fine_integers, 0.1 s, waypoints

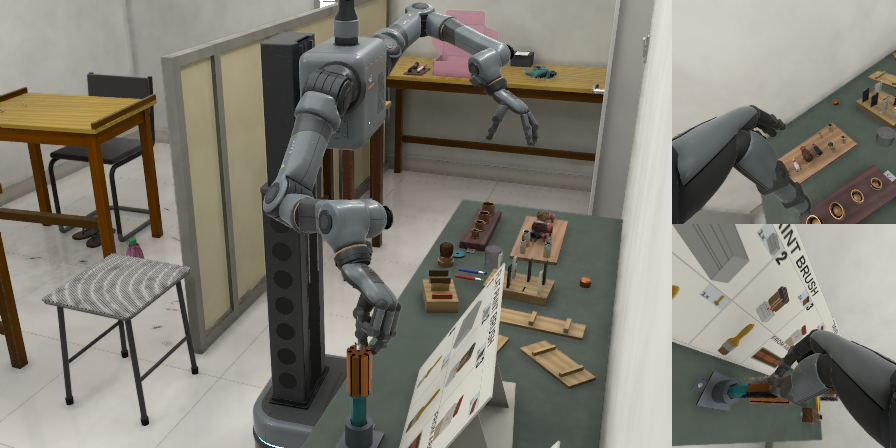R 317 -813 197, -14 -40 -90, 92 -39 3, 0, tips 23 35 124, 25 58 124, 6 44 75, -13 40 67. L 472 192 284, -3 -16 -99, -98 18 0, 96, tips 17 13 122, 29 -106 123, 6 -107 125, -18 -107 121. Base. Camera 583 -1856 885, -27 88 -39, 96 29 -1
31710,-81285,19716,23645,15540,-5059,0,2303,3500,12390,2452,5804,12360,560,4373,7532,-1310,4037,6723,47206,19227,28439,19355,-23122,1587,9600,1686,1265,12196,2906,-10597,12349,560,-10689,12459,-1799,-10702,12099,0,0,0

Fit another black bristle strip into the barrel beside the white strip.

31944,-80652,21754,23755,15390,-5193,136,2295,3527,12384,2434,5878,12337,560,4356,7570,-1310,4020,6761,47250,19204,28526,19354,-23121,1589,9600,1683,1260,12197,2905,-10594,12350,560,-10686,12460,-1800,-10705,12098,1,-1,1
